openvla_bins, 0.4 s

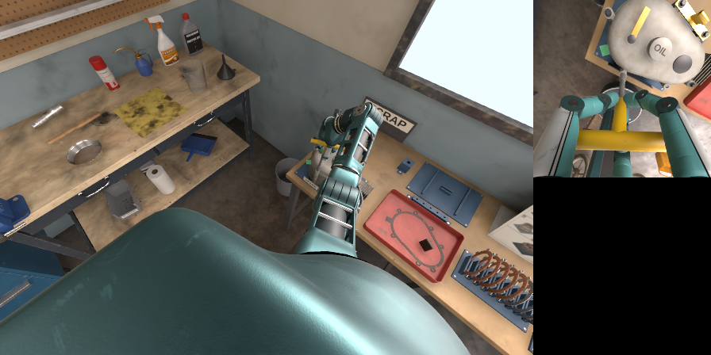R 219 -92 818, -3 50 86, 69 64 -35, 7, tips 0 -14 150, 9 5 149, -10 6 149. Base. Camera 889, 0 -52 -86

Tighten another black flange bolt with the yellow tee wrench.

128 128 128 128 128 128 21 128 101 145 153 145 149 102 147 152 128 128 128
